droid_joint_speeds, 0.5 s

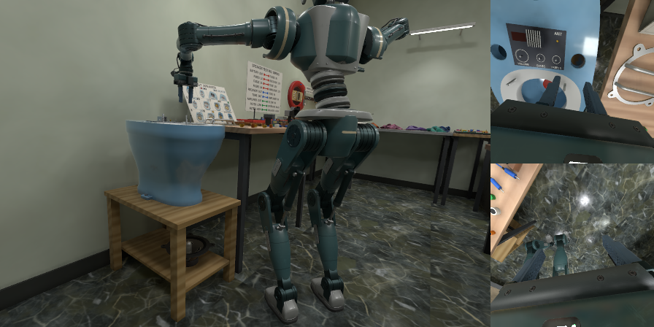R joints -23 122 24 126 113 -72 45, 348 -296 1025, 0 0 -100, 0 -100 0, 110. L joints 64 76 -65 84 84 -89 34, 438 511 919, 0 1 -100, 46 -89 -1, 45. Torso joints 393. Base. Camera -878 643 846, 93 -33 -18, -33 -94 5

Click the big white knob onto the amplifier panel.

[0.01, 0.00, 0.00, 0.00, 0.01, -0.01, 0.00, 0.00, 0.14, -0.23, -0.15, 0.51, -0.04, -0.08, 0.54, 0.60, -0.003, 0.000, 0.000, 0.000]
